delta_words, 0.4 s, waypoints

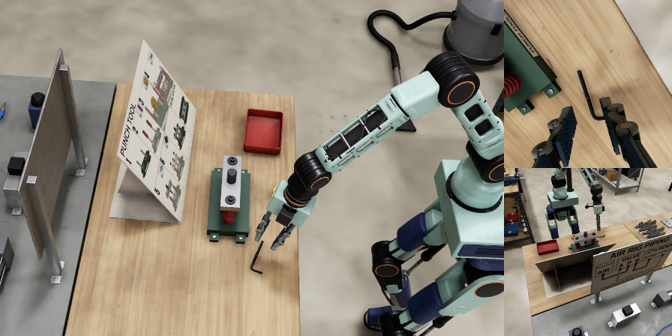R 158 1425 936, -25 97 -1, 90 23 -37, 34. Base. Camera 2410, 6 77 63, 100 -8 0

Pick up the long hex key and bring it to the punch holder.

R up 3 away 13 tipnear 14 cw 30 tipright 6 close 1
